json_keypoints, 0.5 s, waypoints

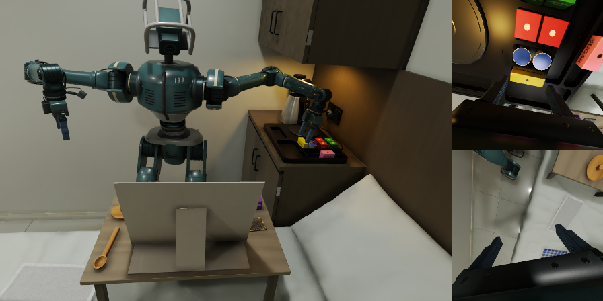R 361 -328 1057, 0 0 -100, 79 61 0, 110. L 78 648 984, 0 -20 -98, 99 11 -3, 77. Base. Camera 1296 263 1494, -89 1 -45, -2 100 7
{"right": {"points": [361.1, -327.9, 1176.6, 309.6, -367.6, 1056.6, 412.6, -288.3, 1056.6]}, "left": {"points": [78.1, 672.8, 1101.0, 126.1, 653.6, 982.3, 29.3, 643.2, 984.8]}, "base": [0.0, 0.0, 0.000]}

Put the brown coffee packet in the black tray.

{"right": {"points": [361.3, -328.1, 1176.6, 309.6, -367.5, 1056.5, 412.7, -288.3, 1056.6]}, "left": {"points": [173.7, 592.3, 1111.3, 203.4, 553.7, 992.5, 122.7, 596.4, 993.5]}}
